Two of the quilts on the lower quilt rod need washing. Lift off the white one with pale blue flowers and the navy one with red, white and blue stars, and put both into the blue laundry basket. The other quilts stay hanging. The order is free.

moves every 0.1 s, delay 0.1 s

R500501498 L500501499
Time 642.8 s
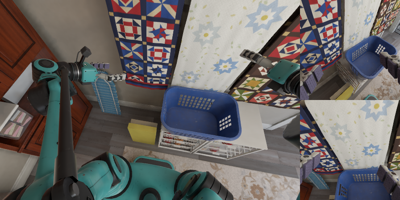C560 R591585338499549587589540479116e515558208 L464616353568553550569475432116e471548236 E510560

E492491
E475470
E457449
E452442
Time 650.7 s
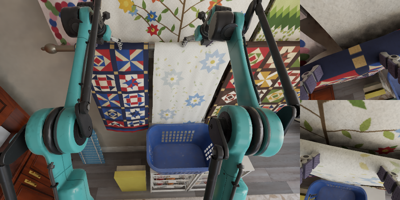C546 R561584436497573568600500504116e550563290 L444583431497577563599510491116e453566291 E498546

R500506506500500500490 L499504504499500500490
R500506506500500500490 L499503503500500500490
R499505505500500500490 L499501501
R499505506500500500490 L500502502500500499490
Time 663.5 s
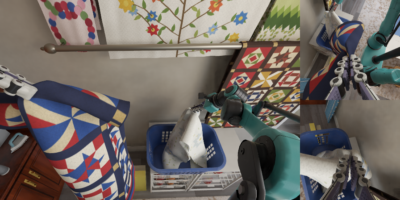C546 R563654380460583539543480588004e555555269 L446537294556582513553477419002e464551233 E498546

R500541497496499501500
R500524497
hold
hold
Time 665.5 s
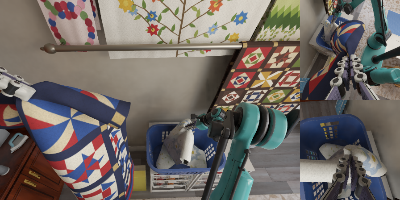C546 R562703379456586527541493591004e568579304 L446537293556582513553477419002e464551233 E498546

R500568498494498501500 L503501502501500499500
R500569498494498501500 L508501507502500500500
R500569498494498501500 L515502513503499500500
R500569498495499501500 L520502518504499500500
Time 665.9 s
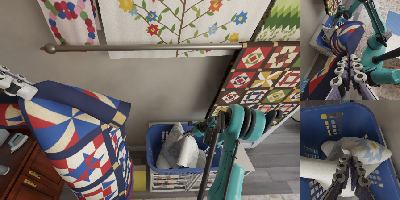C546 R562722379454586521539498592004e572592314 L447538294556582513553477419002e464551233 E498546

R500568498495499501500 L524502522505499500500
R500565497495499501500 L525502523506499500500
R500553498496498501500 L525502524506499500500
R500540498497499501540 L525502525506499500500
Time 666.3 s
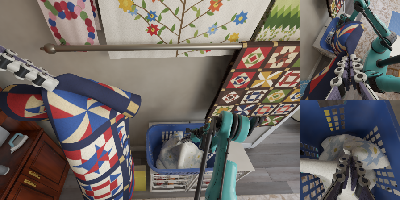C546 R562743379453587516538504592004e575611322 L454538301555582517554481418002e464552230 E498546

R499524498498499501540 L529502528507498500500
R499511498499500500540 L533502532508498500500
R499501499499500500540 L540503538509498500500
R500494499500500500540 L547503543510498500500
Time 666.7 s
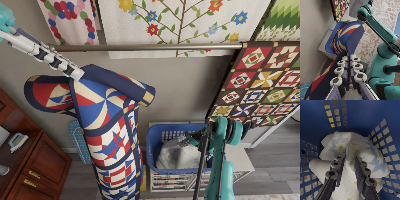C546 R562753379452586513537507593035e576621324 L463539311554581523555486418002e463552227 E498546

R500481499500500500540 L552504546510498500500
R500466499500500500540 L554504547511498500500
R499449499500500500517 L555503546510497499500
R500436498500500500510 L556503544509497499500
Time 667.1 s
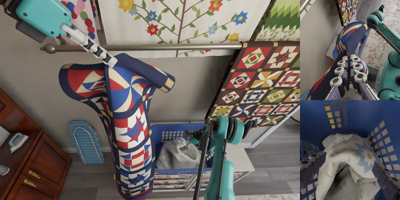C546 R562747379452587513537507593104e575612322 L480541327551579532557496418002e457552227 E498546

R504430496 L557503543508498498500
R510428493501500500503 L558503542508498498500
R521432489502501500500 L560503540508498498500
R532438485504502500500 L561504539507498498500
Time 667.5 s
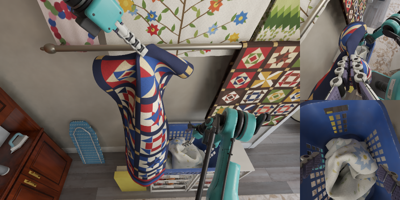C546 R564728378452587513537507593116e574598317 L496542340551577539559502419002e455551231 E498546

R544446480505503500500 L563504536507499498500
R553454477506503499500 L564504535507499498500
R558460475506504499500 L564504534506499498500
R560463474506504499500 L564504532505499497500
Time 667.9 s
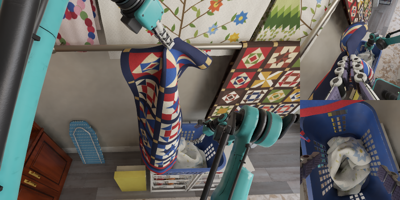C546 R576709373453586518539503592116e577583304 L515543353551574545561506421002e456551240 E498546

R561465473505504499500 L560504529504499497500
R561465473505504499500 L554503526504499497500
R561465473506503499500 L545503521
R561465473506503499500 L539503517502499498500
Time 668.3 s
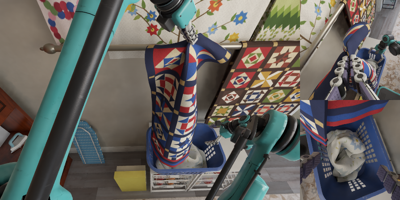C546 R595698366454585525543497590116e582576293 L535544363552571548562508422002e461552252 E498546

R561465473506504499500 L534502514502499498500
R561465473506504499500 L532504513502499498500
R561465473506504499500 L532510512
R559466474505503499500 L532520512
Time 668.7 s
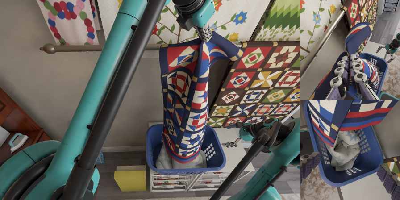C546 R615686358456584532547491588116e586571283 L547545369552569550563509423002e467554260 E498546

R551471477504503499500 L528536510501501501500
R540477482504503499500 L522552508500502502500
R524486488 L513563504499503504500
L505565501498503504500
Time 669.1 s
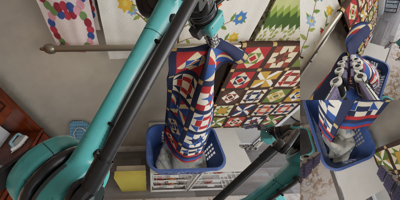C546 R632677351458582538549486586116e588570276 L557555373552569551562510422002e469554261 E498546

L500555499498503504500
R500499498500500500500 L498541498499502503500
L498524498
hold
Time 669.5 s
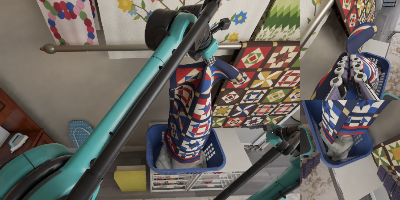C546 R635675350458582539550485585116e590570275 L559574374551571548559511420002e467553257 E498546

L499504497500500501500
hold
hold
hold
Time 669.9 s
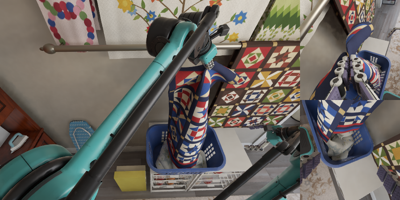C546 R635675350458582539550485585116e589570275 L559576374551572547559511420002e467553257 E498546

hold
hold
R498501499 L498499498
R498501500 L497498498
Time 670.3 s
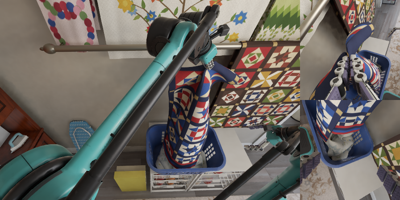C546 R635675350458582539550485585116e590570275 L559576374550572547559511420002e467553257 E498546

hold
hold
R498500499
hold
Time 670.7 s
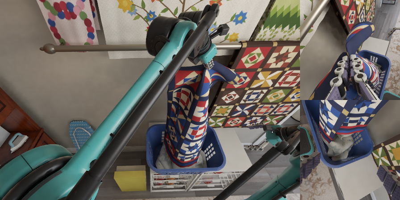C546 R635675350458582539550485585116e590570275 L559576374550572547559511420002e467553257 E498546

hold
hold
L498509497500501501500
L499521497500501502500
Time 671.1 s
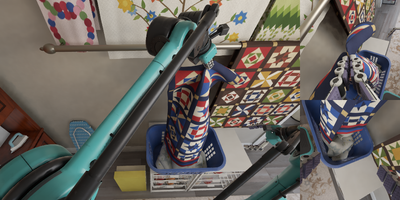C546 R635675350458582539550485585116e590570275 L559576374550572547559511420002e467553257 E498546

L499539498500502503500
L499554499499502504500
L499565499499503505500
L499571499498503506500
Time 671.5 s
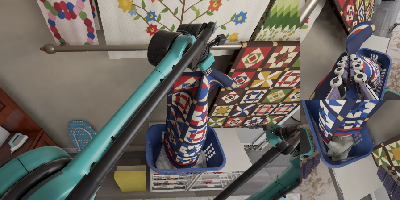C546 R635675350458582539550485585116e590570275 L559586374549574546557512419002e466553257 E498546

L499573499498503506500
L499574499498503506500
L499574498498503506500
L499574498498503506500
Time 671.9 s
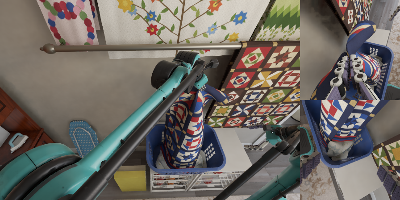C546 R635675350458582539550485585116e589570275 L559609374547577543554514417002e468553258 E498546

L499574498497503506500
L499574498497503505500
L499574498
L499573498498502503500
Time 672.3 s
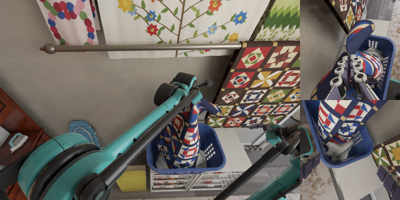C546 R635675350458582539550485585116e589570275 L560635375543581540550515415002e474557266 E498546

L498573498498501502500
L498573498
L498574498498500501500
L498574498498500501500
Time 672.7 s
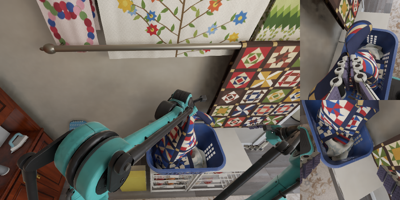C546 R635675350458582539550485585116e589570275 L560656375542582538549515414002e478560273 E498546

L498574498498501501500
L498573498498501501500
L498573498498501502500
L498573498498500502500
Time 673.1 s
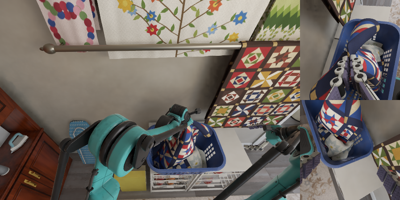C546 R635675350458582539550485585116e589570275 L560683375542583536548513413002e487571287 E498546

L497574498498500502500
L498574498498500501500
L498574498498500501500
L498574498497500501500
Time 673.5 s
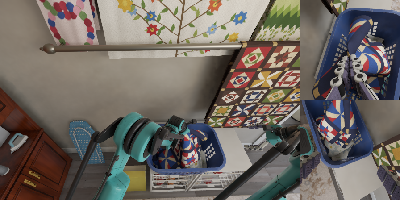C546 R635675350458582539550485585116e589570275 L559706375541584535548512413002e495585298 E498546

L498574498
L498574498498501501500
L498573498498501501500
L498570499
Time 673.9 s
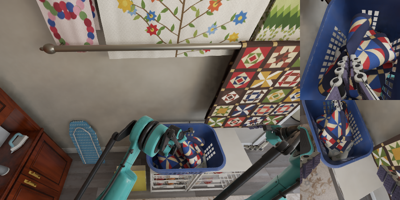C546 R635675350458582539550485585116e589570275 L559727374541585533548511413002e500599305 E498546

L498559499498500501500
L498545498
L498527498499500501500
hold
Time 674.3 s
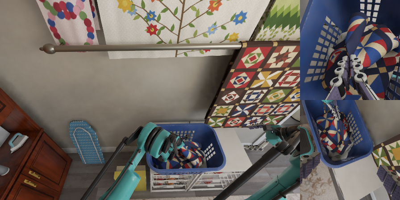C546 R635675350458582539550485585116e589570275 L559747374540586531548509413002e503616310 E498546

hold
hold
hold
hold
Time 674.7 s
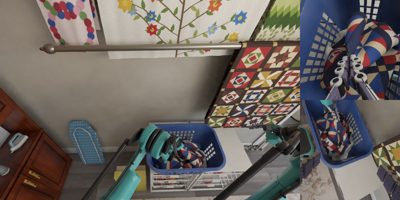C546 R635675350458582539550485585116e589570275 L559750374540587531548509413002e504619311 E498546

hold
hold
L499500500
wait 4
L500500498500500500540
L501500498499500500540
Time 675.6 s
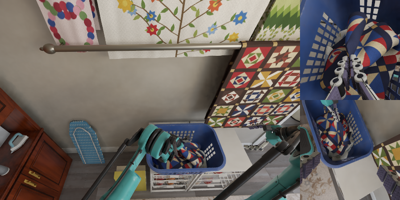C546 R635675350458582539550485585116e589570275 L559750375540587531548509413002e504619311 E498546

L501498497499501500540
L501493498500501500540
L500480499500500500540
L499465499500500500540
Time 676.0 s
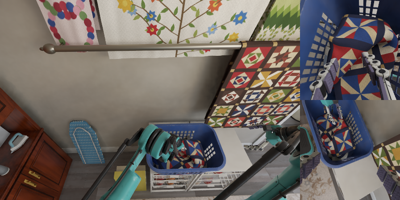C546 R635675350458582539550485585116e589570275 L560749374540587530547508412056e504618311 E498546

L499448499500500500537
L498436498500500500523
L495429496
L491427494
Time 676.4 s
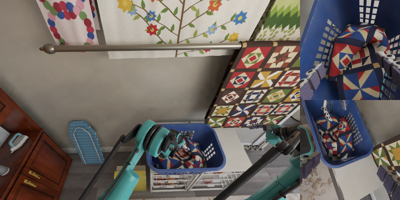C546 R635675350458582539550485585116e589570275 L560735374539587530547508412113e501606307 E498546

L483428490501500499500
L476430486502500498500
L467434481503500498500
L461439477503500498500
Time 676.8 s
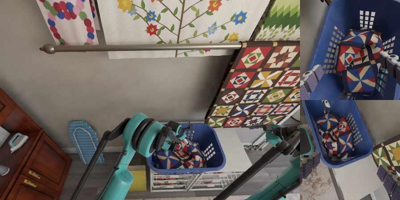C546 R635675350458582539550485585116e589570275 L555710371540587530547509412114e492581296 E498546

L456442474503499499500
L454445473503499499500
L453446472503499499500
L454448473503500499500
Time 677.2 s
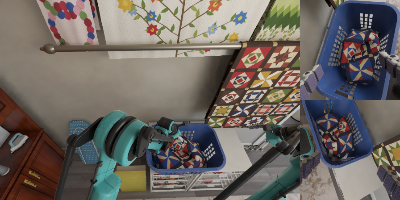C546 R635675350458582539550485585116e590570275 L543693365540585533548511413114e483569286 E498546

L459455476
L467465481502500499500
L479479488
L489490494
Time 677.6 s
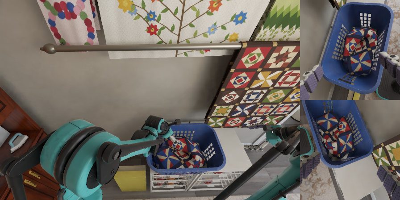C546 R635675350458582539550485585116e590570275 L531678358541584535548512413114e472558271 E498546

hold
hold
L499500498
hold
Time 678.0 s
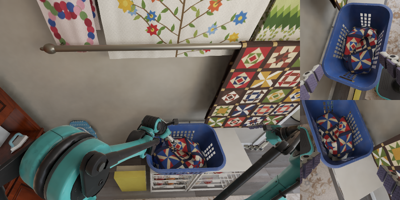C546 R635675350458582539550485585116e590570275 L528675356541584535548513413114e469556268 E498546

hold
hold
hold
L498500498
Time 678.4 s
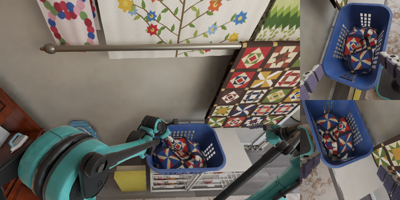C546 R635675350458582539550485585116e590570275 L528675356541584535548513413114e469556268 E498546

hold
L498500498
hold
hold
hold
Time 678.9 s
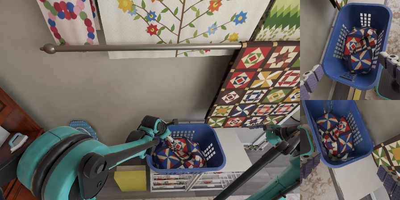C546 R635675350458582539550485585116e590570275 L528675356541584535548513413114e469556268 E498546

hold
hold
hold
hold
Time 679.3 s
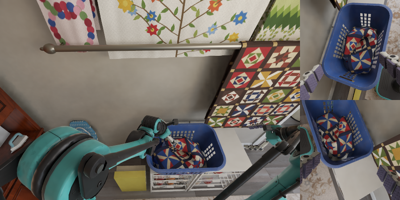C546 R635675350458582539550485585116e590570275 L528675356541584535548513413114e469556268 E498546

hold
hold
hold
hold
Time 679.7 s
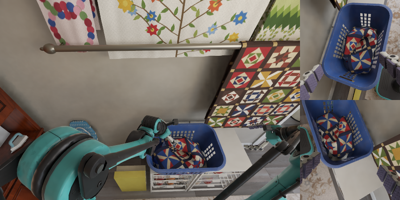C546 R635675350458582539550485585116e590570275 L528675356541584535548513413114e469556267 E498546

done
